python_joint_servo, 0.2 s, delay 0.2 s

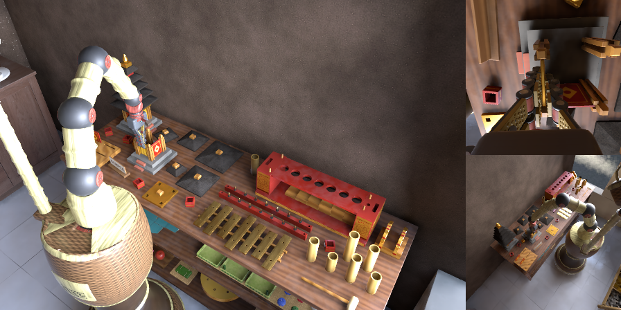R joints -16 23 36 88 0 33 -62, 575 157 136, -1 0 -100, 98 -22 -1, 4. Torso joints 244. Base. Camera -657 -854 1422, 68 29 -67, 37 -93 -2
arm.servo_j([-0.277, 0.406, 0.622, 1.535, 0.008, 0.577, -1.083])
arm.gripper.move(0.004)
torso.move(0.244)
base.move(0.000, 0.000, 0.000)

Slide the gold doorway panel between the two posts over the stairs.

arm.servo_j([-0.278, 0.421, 0.630, 1.529, 0.008, 0.554, -1.082])
arm.gripper.move(0.000)
